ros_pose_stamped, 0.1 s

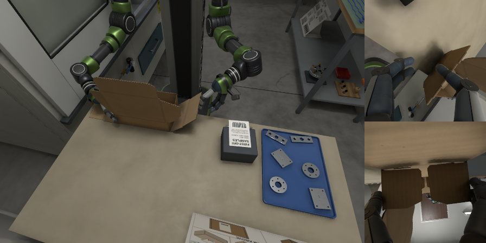R 558 -111 849, -6 91 -41, -100 -6 1, 126, tips 0 -92 135, 12 89 137, -12 91 136. L 527 255 883, 38 -43 -82, 56 -60 57, 44, tips 0 31 146, 12 -30 147, -12 -30 146. Base. Camera 1015 300 1472, -55 -17 -82, -24 97 -4
right_pose: {position: {x: 0.5584, y: -0.1114, z: 0.8493}, orientation: {x: -0.608, y: 0.579, z: 0.398, w: 0.371}}
right_gripper: {position: 0.1261}
right_thumb: {thumb_x: 0.0000, thumb_y: -0.0916, thumb_z: 0.1349}
right_index: {index_x: 0.0115, index_y: 0.0889, index_z: 0.1373}
right_middle: {middle_x: -0.0115, middle_y: 0.0911, middle_z: 0.1358}
left_pose: {position: {x: 0.5267, y: 0.2545, z: 0.8826}, orientation: {x: 0.888, y: 0.346, z: 0.104, w: 0.282}}
left_gripper: {position: 0.0440}
left_thumb: {thumb_x: 0.0000, thumb_y: 0.0310, thumb_z: 0.1455}
left_index: {index_x: 0.0115, index_y: -0.0300, index_z: 0.1465}
left_middle: {middle_x: -0.0115, middle_y: -0.0301, middle_z: 0.1463}
base: {forward: 0.0000, left: 0.0000, turn_left: 0.000}

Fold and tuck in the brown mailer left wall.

right_pose: {position: {x: 0.5582, y: -0.1109, z: 0.8494}, orientation: {x: -0.608, y: 0.578, z: 0.399, w: 0.371}}
right_thumb: {thumb_x: 0.0000, thumb_y: -0.0896, thumb_z: 0.1361}
right_index: {index_x: 0.0115, index_y: 0.0888, index_z: 0.1374}
right_middle: {middle_x: -0.0115, middle_y: 0.0874, middle_z: 0.1375}
left_pose: {position: {x: 0.5321, y: 0.2472, z: 0.8875}, orientation: {x: 0.896, y: 0.316, z: 0.139, w: 0.279}}
left_gripper: {position: 0.0446}
left_thumb: {thumb_x: 0.0000, thumb_y: 0.0312, thumb_z: 0.1459}
left_index: {index_x: 0.0115, index_y: -0.0303, index_z: 0.1466}
left_middle: {middle_x: -0.0115, middle_y: -0.0304, middle_z: 0.1464}
base: {forward: -0.0001, left: 0.0000, turn_left: 0.000}
